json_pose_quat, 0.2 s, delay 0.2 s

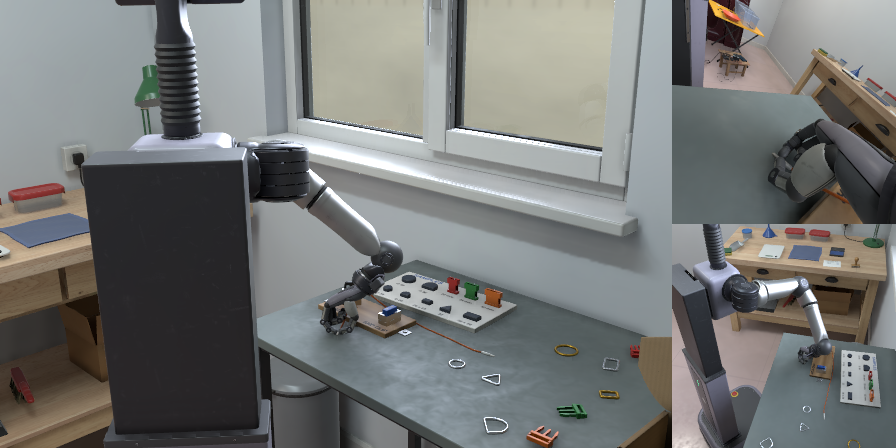R 283 -260 -1, -29 8 -95, 28 96 0, 0, tips 15 31 90, 16 45 92, 6 37 53, -8 36 48. Base. Camera -1234 -214 742, 95 -3 -31, -4 -100 -2
{"arm": {"position": [0.283, -0.260, -0.001], "rotation": [0.153, -0.140, -0.978, -0.021], "gripper": 0.000, "thumb": [0.015, 0.031, 0.090], "index": [0.016, 0.045, 0.092], "middle": [0.006, 0.037, 0.053], "ring": [-0.008, 0.036, 0.048]}, "base": [0.000, 0.000, 0.000]}

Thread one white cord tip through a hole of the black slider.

{"arm": {"gripper": 0.005, "thumb": [0.015, 0.025, 0.090], "index": [0.015, 0.052, 0.092], "middle": [0.006, 0.037, 0.055], "ring": [-0.008, 0.035, 0.049]}}
